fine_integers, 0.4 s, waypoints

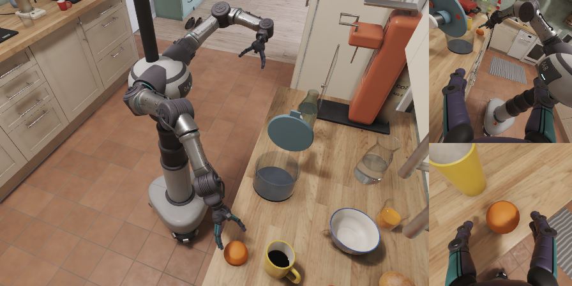R 470 -472 71, 57 -37 -73, -54 -84 0, 75, tips 0 -43 98, 8 43 98, -8 43 98. L 332 166 254, -6 -93 -35, -96 -4 28, 83, tips 0 50 96, 8 -49 97, -8 -49 97. Camera 551 -810 838, -25 63 -73, 93 36 -1
46951,-47169,7055,26339,-7710,10383,7512,0,-4295,9807,760,4347,9837,-760,4347,9837,33207,16556,25386,15829,-12490,7854,8320,0,5004,9598,760,-4936,9670,-760,-4936,9670

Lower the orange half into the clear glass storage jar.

49341,-48656,1872,26329,-7714,10406,8074,0,-4671,9578,760,4609,9649,-760,4609,9649,33209,16553,25382,15828,-12495,7850,8320,0,5004,9598,760,-4936,9670,-760,-4936,9670
